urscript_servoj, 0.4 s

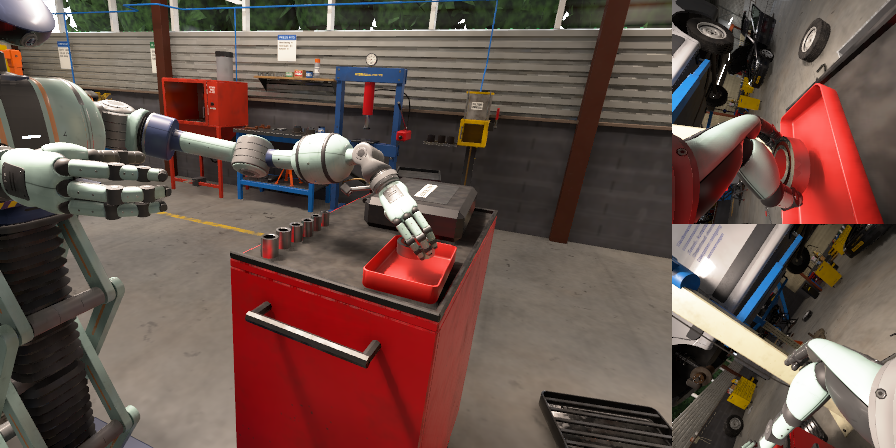R joints 31 20 -7 132 -152 68 -79, 574 -138 1249, 52 86 -3, 85 -52 -5, 96, tips 15 -12 123, 21 106 124, 4 106 125, -13 107 122. L joints 76 30 -53 42 79 -52 -72, 818 320 1048, 52 25 -82, -47 88 -3, 70, tips 15 -8 125, 22 -94 125, 4 -93 125, -13 -88 121. Torso joints 450. Camera 952 -461 1343, -36 88 -32, 92 40 6
servoj([0.5417, 0.3443, -0.1182, 2.2998, -2.6605, 1.1808, -1.3721]) # right
rq_move(0) # right
set_thumb([0.015, -0.012, 0.123]) # right
set_index([0.021, 0.106, 0.124]) # right
set_middle([0.004, 0.106, 0.125]) # right
set_ring([-0.013, 0.107, 0.122]) # right
servoj([1.3294, 0.5168, -0.9331, 0.7416, 1.3718, -0.9044, -1.2644]) # left
rq_move(68) # left
set_thumb([0.015, -0.008, 0.125]) # left
set_index([0.022, -0.094, 0.125]) # left
set_middle([0.004, -0.093, 0.125]) # left
set_ring([-0.013, -0.088, 0.121]) # left
set_torso([0.450])

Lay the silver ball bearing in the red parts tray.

servoj([0.5408, 0.3450, -0.1174, 2.3018, -2.6601, 1.1813, -1.3717]) # right
servoj([1.2711, 0.5256, -0.9381, 0.8043, 1.3418, -0.8606, -1.2175]) # left
rq_move(108) # left
set_thumb([0.015, -0.038, 0.120]) # left
set_index([0.020, -0.074, 0.125]) # left
set_middle([0.004, -0.082, 0.125]) # left
